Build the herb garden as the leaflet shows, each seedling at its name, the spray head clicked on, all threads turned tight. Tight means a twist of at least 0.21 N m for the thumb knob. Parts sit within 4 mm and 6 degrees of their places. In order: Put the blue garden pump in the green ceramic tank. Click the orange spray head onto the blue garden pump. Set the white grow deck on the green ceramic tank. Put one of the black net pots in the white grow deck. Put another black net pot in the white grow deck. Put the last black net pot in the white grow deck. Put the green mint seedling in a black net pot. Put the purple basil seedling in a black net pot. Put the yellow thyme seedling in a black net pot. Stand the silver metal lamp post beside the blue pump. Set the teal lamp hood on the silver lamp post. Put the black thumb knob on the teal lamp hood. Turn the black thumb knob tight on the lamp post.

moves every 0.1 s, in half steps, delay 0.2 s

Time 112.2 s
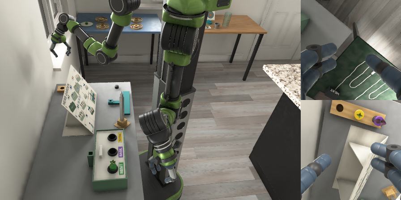C540 R367703597501600500587499549053t500465645i512534646m488535646e448681562 L524694369500600501566500425038t500529645i512473646m488473646e536688449

hold
B494500503
B483499508
B469499513
B457498518
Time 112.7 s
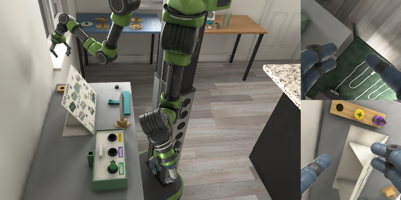C540 R367704597501600500587499550053t500465645i512534646m488535646e448681562 L525694370501600501567500426038t500529645i512473646m488473646e536688449

B447498523
B440497527
B435496528
B433496529
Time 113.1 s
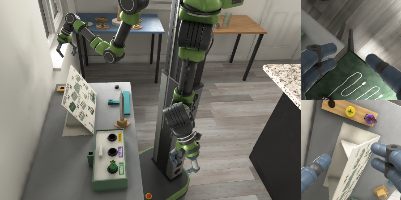C540 R378703599501600500584499555053t500465645i512534646m488535646e460681567 L549694381500600501571500430038t500529645i512473646m488473646e553688460

B433496530
B436496529
B442496526
B450497522
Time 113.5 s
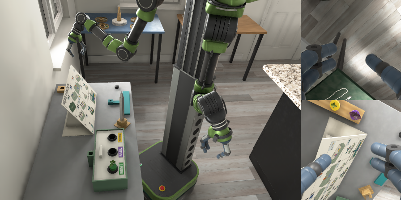C540 R393703602501600500579499562053t500465645i512534646m488535646e477681577 L582694400500600501577500436038t500529645i512473646m488473646e579688478

B459498518
B470499513
R496500495 B483500508
hold
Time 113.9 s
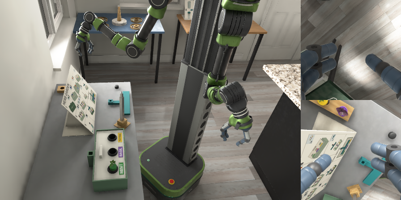C540 R404703606500600500575500566053t500465645i512534646m488535646e489681587 L605694416500600500580500441038t500529645i512473646m488473646e598688494

hold
hold
hold
hold
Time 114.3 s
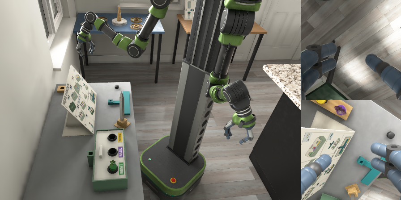C540 R405703606501600500574499567053t500465645i512534646m488535646e492681589 L607694417500600501581500441038t500529645i512473646m488473646e602688497

hold
hold
hold
hold
